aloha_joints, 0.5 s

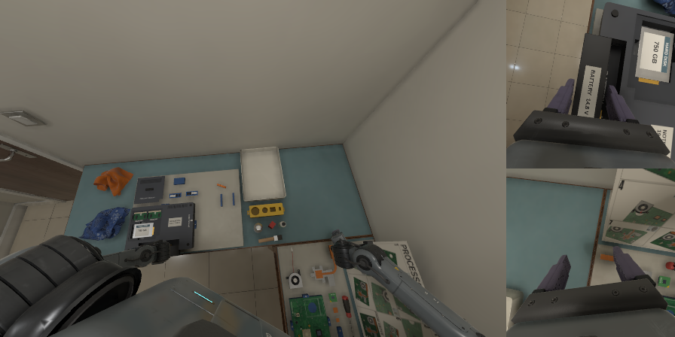R joints 45 57 -97 106 -38 -61 -21, 367 -345 178, 35 -31 -88, -64 -77 1, 80. L joints -44 46 -33 94 -1 -64 -5, -53 432 54, -26 43 -87, 86 51 -1, 59. Torso joints 706. Base. Head 25 68. Camera 212 24 1014, 34 16 -93, 42 -91 0
[-0.763, 0.801, -0.582, 1.635, -0.025, -1.115, -0.090, 0.63, 0.779, 1.001, -1.685, 1.849, -0.666, -1.058, -0.369, 0.85, 0.706, 0.000, 0.000, 0.000, 0.437, 1.186]

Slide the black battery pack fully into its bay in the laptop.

[-0.817, 0.834, -0.551, 1.714, -0.033, -1.142, -0.070, 0.20, 0.779, 1.001, -1.685, 1.850, -0.667, -1.058, -0.369, 0.85, 0.706, 0.000, 0.000, 0.000, 0.436, 1.186]
